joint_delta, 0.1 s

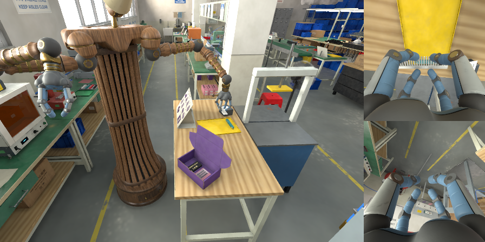R joints 89 95 -67 135 81 -94 1, 549 -467 632, 45 -22 -87, 67 72 17, 37, tips 0 -28 179, 28 -1 179, 0 28 178, -28 0 179. L joints 93 94 -123 93 92 -56 18, 444 743 223, 0 1 -100, -94 -33 0, 46, tips 0 34 178, 34 3 178, -3 -32 178, -31 -4 179. Torso joints 545. Base. Camera 1403 -408 1019, -69 48 -54, 58 82 0

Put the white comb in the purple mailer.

R499502503498503499499501i500500500m500500500r500500500 L502526499581484504589485t500494498i491497496m503507497r510504496 T497 B500500500
